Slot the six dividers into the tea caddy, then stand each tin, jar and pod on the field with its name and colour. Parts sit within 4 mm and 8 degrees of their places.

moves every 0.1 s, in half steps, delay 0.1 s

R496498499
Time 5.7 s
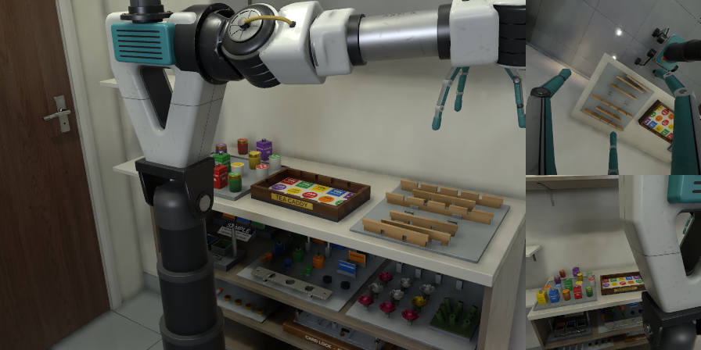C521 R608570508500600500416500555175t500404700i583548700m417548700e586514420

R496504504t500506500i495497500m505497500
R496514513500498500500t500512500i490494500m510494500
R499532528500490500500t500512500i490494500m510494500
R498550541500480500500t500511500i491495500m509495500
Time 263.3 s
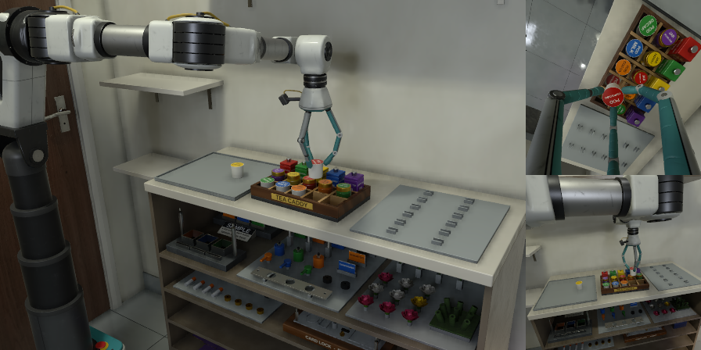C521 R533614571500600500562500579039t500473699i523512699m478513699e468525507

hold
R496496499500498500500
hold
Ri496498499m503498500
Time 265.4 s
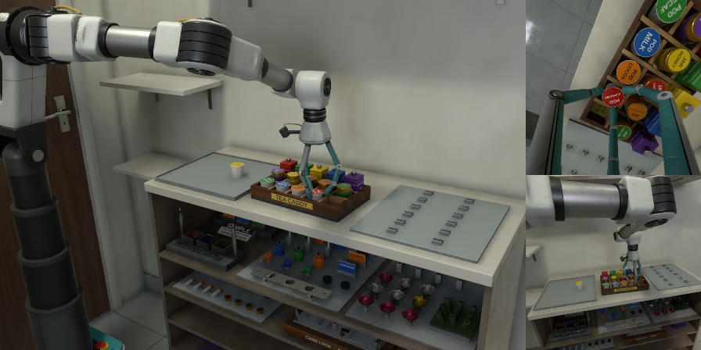C521 R532635572500600500561500579040t500473699i522512699m477513700e470528511

Rt500501500i500500501m500501500
Rt500499500i501500500m499501500
Rt500498500i501501500m498501500
Rt500497500i502501499m498501500
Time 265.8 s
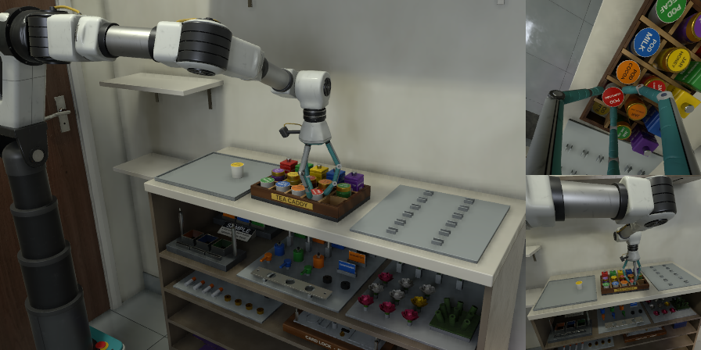C521 R532635572500600500561500579042t500472699i523513700m476514700e470528511

hold
Ri502502500m498501500
Ri502501500
R496490499
R496478499
R493462502
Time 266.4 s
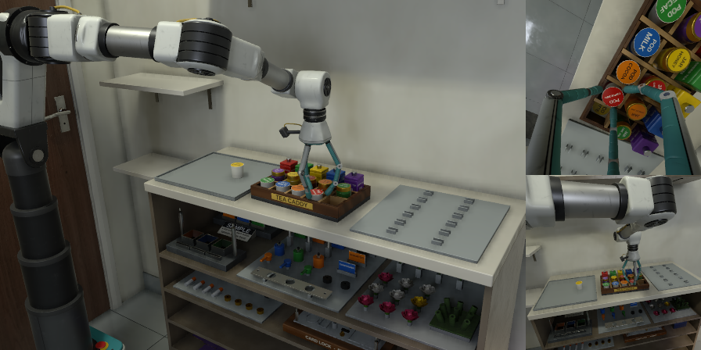C521 R532635572501600500561500579048t500470699i526515699m474516700e469527511

R488448508
R473448527t500498501i502501501m498501500
R452458551
R432472573i501501500
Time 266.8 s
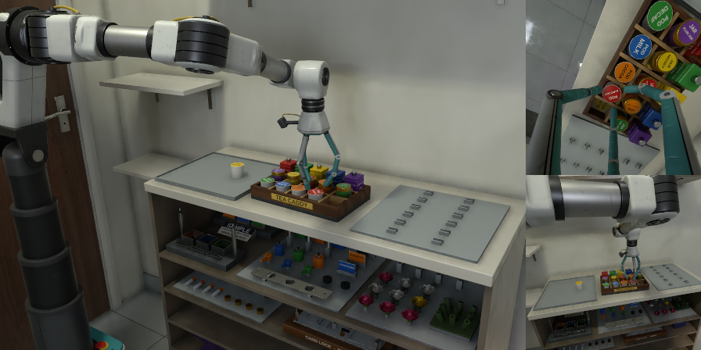C521 R530627574501600500561499579050t500468700i527515700m473516700e469526509

R419484588
R412492593
R409496596
R411496597
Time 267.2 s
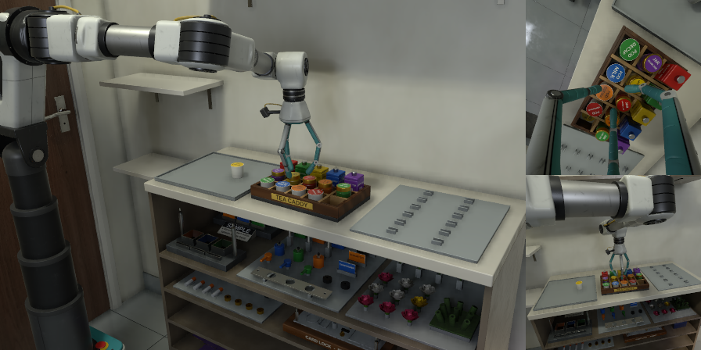C521 R516625590501600500561500579052t500468700i528516699m472517700e471527514

R411496597
R412498596e517502559
R412498596
R412496596
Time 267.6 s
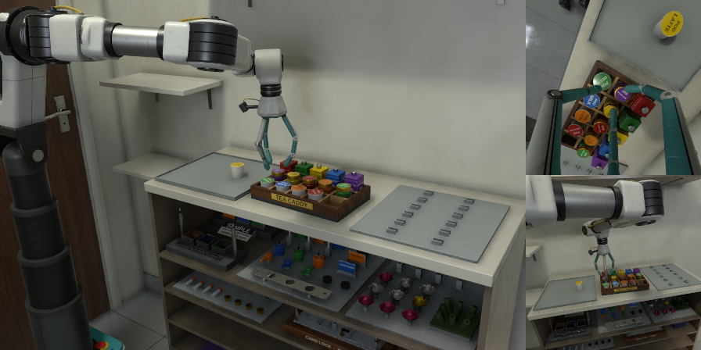C521 R501625607501600500561500579052t500468700i528516699m472517700e474528524

R411496597
R412498596
R413500594e509508580
R423506584e506506578
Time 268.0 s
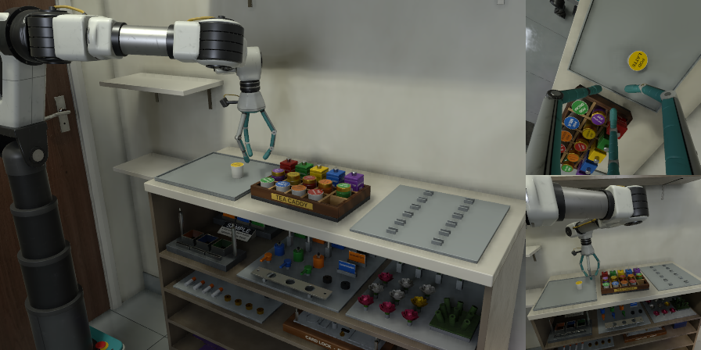C521 R486625625501600500561500579052t500468700i528516699m472517700e476529538

R434516567
R453524547
R473528524
R488522511
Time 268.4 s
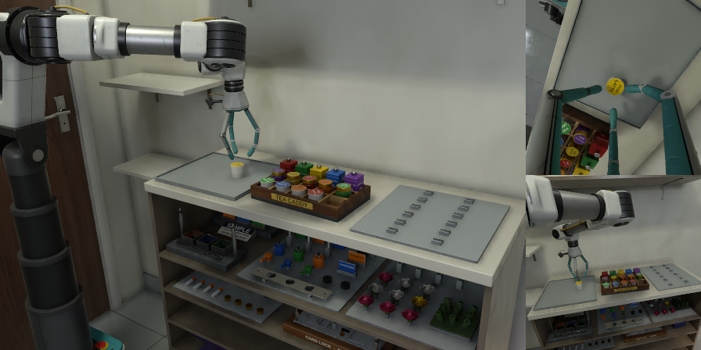C521 R475628637501600500561500579052t500468700i528516699m472517700e476531549

R496516502
hold
hold
hold
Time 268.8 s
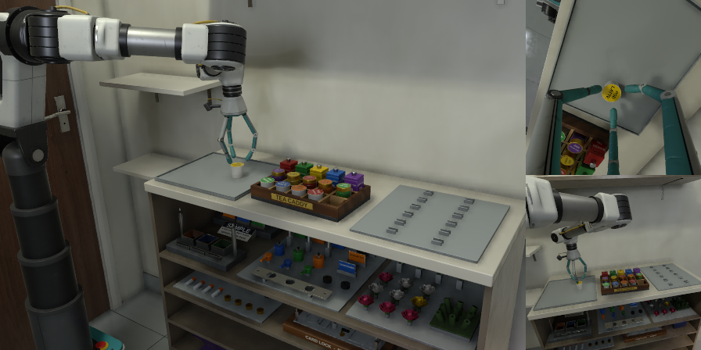C521 R475631637501600500561500579052t500468700i528516699m472517700e476532549

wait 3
R496508496
R497518492
R497524492
R498522496t500504500i498499500m503498500
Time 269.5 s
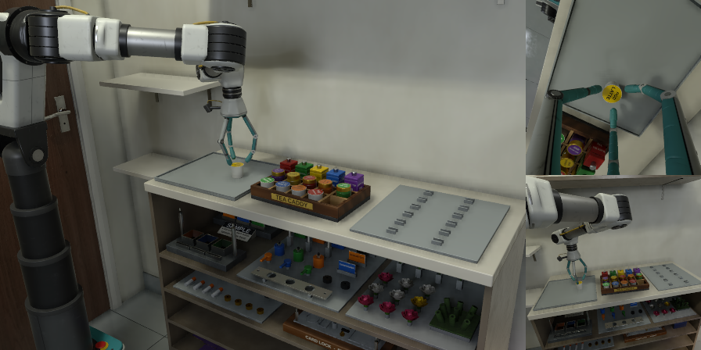C521 R475633637500600500561500579052t500468700i528516699m472517700e476533549

R497516497t500506500i496498500m505497500
R497508500t500506500i496498500
Rt500505500i496498500m505497500
Ri496498500
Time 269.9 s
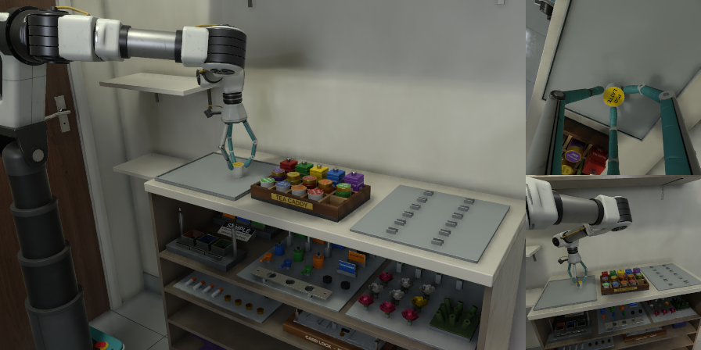C521 R475636636500600500561500579042t500474700i524514699m476514700e476534549

Rt500504499i496497499m505497499
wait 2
R497484500i496498499m504497498
R496466499
R497440500
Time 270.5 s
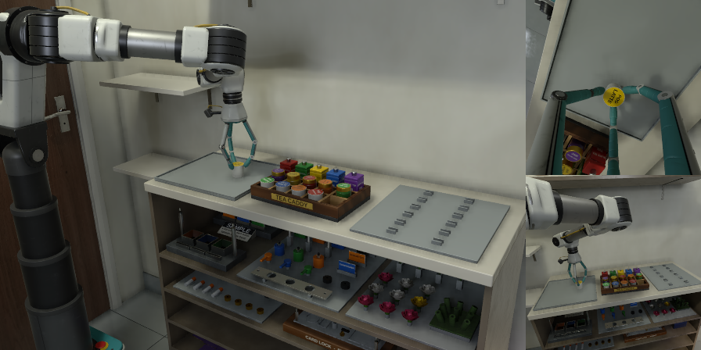C521 R475634637500600500561500579039t500475700i523513699m477513699e476534549

R498424496499500501500e503468484
R512426484
R528436466
R550452440500502500500
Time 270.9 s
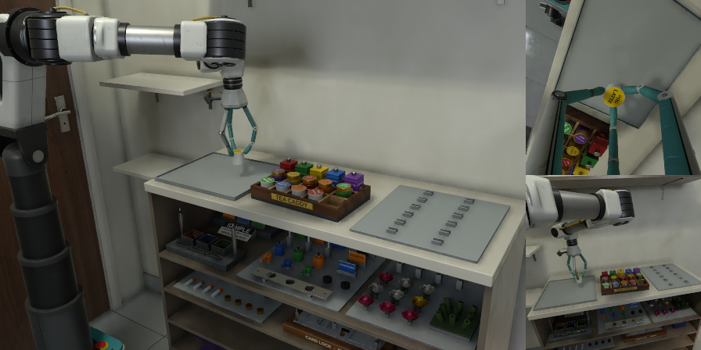C521 R477622634500600500561500579039t500475700i523514699m477513699e477528544

R571464421
R584476406500502500500
R588482402500504500500e487490416
R589486400e486488423
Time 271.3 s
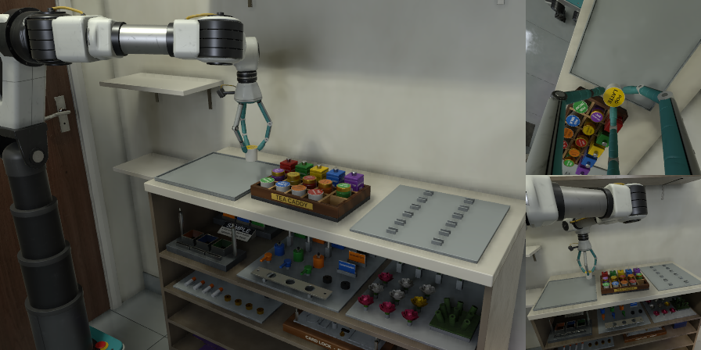C521 R491617619500600500562500578039t500475700i523514699m477513699e475527530

R589486400499506499500
R589486400
R589484400499506499500
R588484402
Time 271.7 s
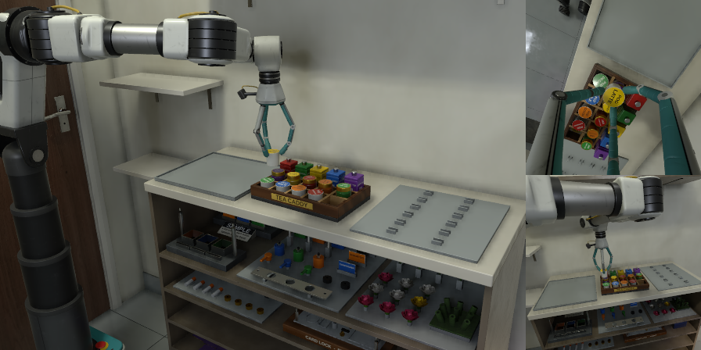C521 R508615601500600500565500576039t500475700i523514699m477513699e472525517

R588486402499506499500
R588484402
R589484400499506499500
R589484400
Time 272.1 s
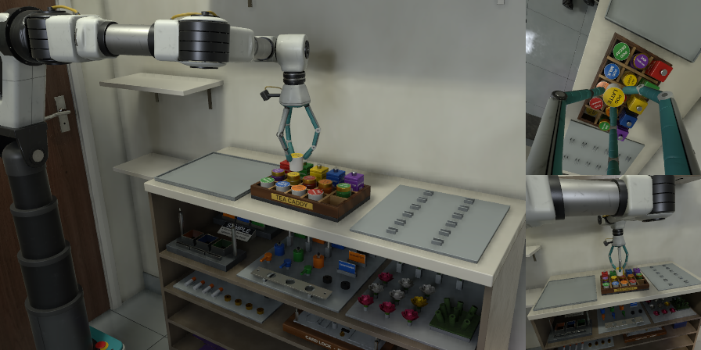C521 R524613583500600500567500574039t500475700i523514699m477513699e469525510

R587486403500504500500
R577492413
R565496427
R544502448
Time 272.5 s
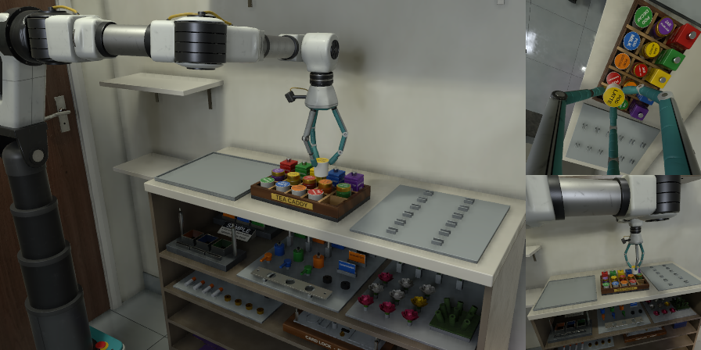C521 R539612567499600500568501573039t500475700i523514699m477513699e468525508

R528506466
R513508482
R504506493
R497504497i496497499m504498500
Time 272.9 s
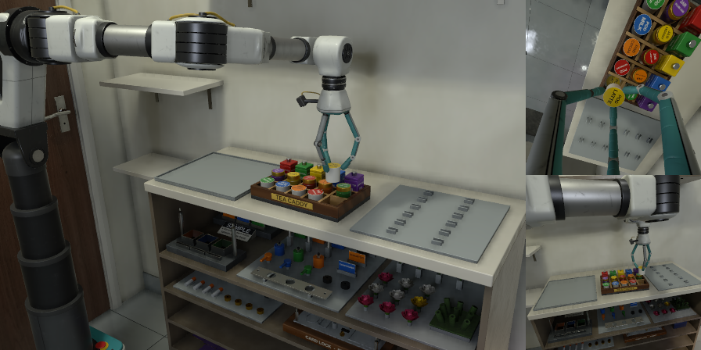C521 R543614563499600500568501573039t500475700i523514699m477513699e469525509

R496500499
hold
hold
hold
R494510500501500499500
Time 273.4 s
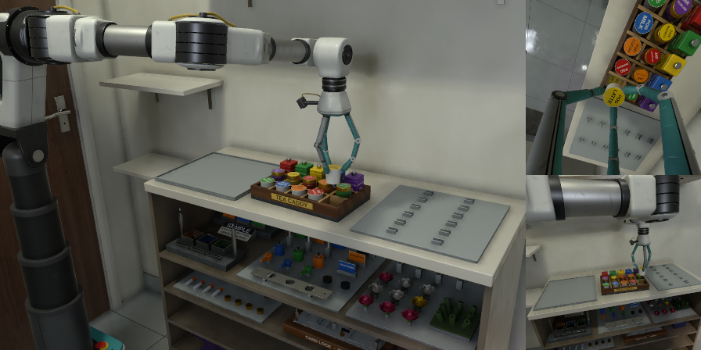C521 R543614562500600500568501573039t500475700i523513699m477514700e469525509

R494526500
R496548499
R497564500e510508522
R497568500e511506526
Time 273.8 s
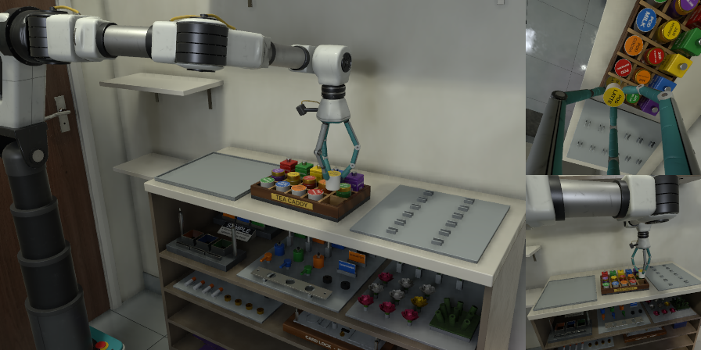C521 R543622562500600500568500573039t500475700i523513699m477514700e469526510

R497562500
R496550499
R496540499
R496528499
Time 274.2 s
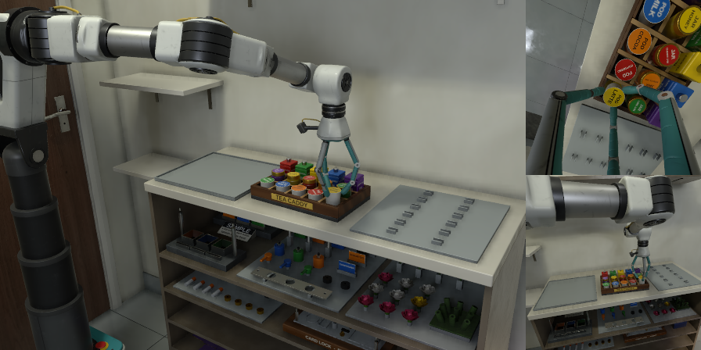C521 R543633563500600500568500573039t500475700i523513699m477514700e470528513

R494516500
hold
R496500499
hold
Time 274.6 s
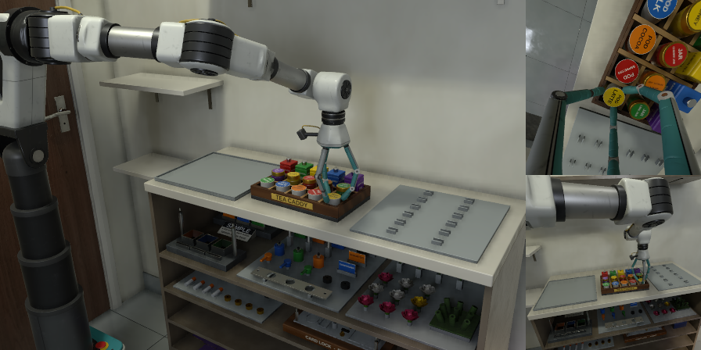C521 R543635563500600500568500573039t500475700i523513699m478513700e471528514

hold
Rt500502499i497499499m503498499
Rt500501500i499500500m501499500
Rt500499500i501500500m499500500
Rt500499500i501501500m499501500
Rt500498500i502501500m498501500
Rt500497500i502501500m498502500
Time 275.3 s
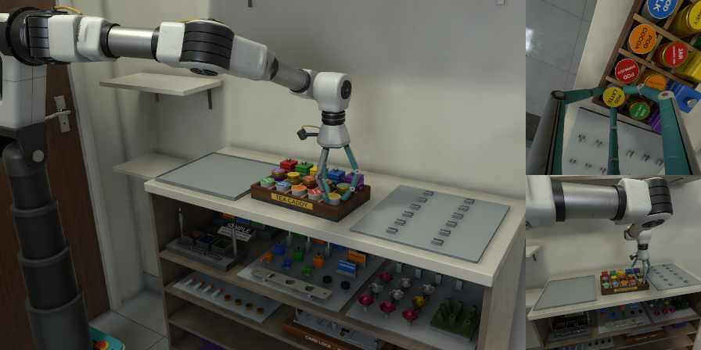C521 R543635563500600500568500573042t500473700i525514700m476514700e471528514

Rt500496500i503502500m496502500
Ri501501500m497501500
hold
hold
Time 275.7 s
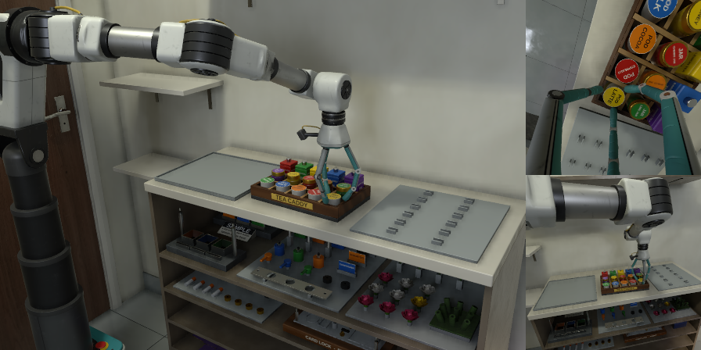C521 R543635563500600500568500573050t500469700i527516700m473516700e471528514

R496494499m501500500
R496484499m501500499
R494470500t500498500i502501500m498501499
R490448499t500494500i505503500m495502500
R481430497t500495500
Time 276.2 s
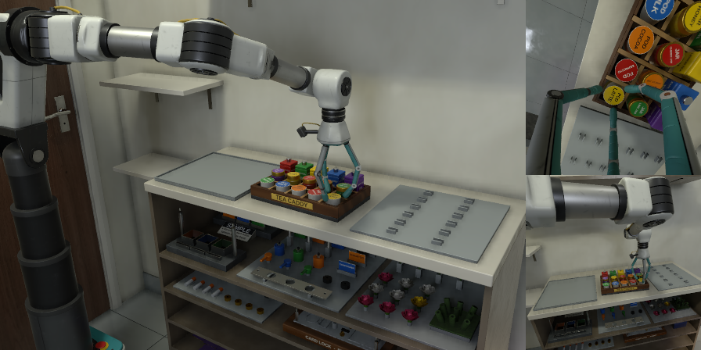C521 R543631563500600500568500573054t500467700i529517700m471517699e470527512

R461420495
R442420493m499501500
R433430494
R439442494
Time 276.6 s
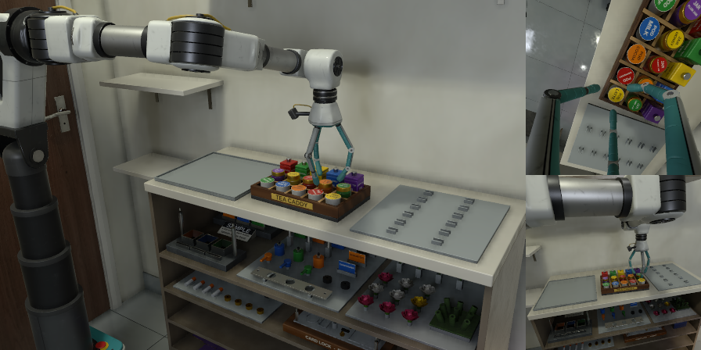C521 R535618562501600500568499573060t500464700i532518700m468518700e465525502

R453458496
R467472498
R480484498
R487490499
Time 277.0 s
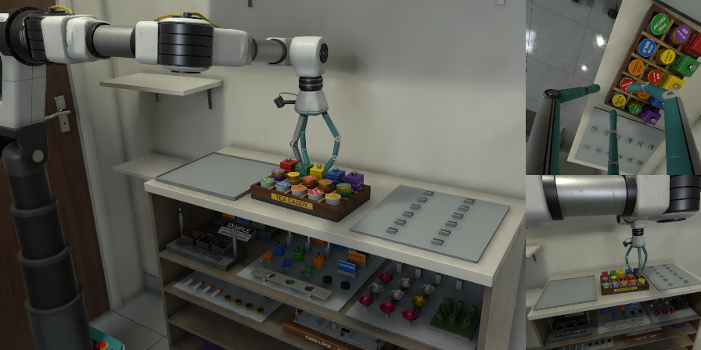C521 R529612561501600500568499573060t500464700i532518700m468518700e463524497

hold
hold
R496496499
hold
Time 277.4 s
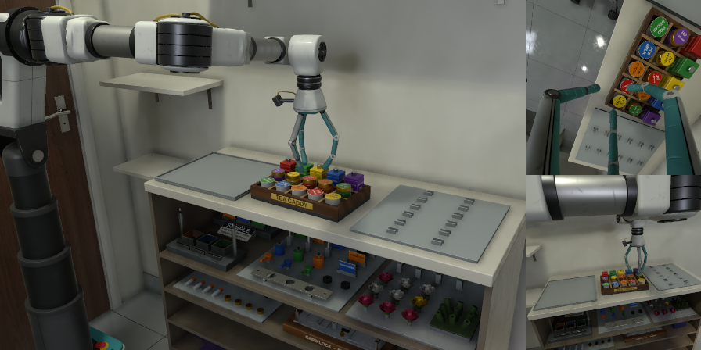C521 R528612561500600500568500573060t500464700i532518700m468518700e462524497

hold
hold
hold
hold
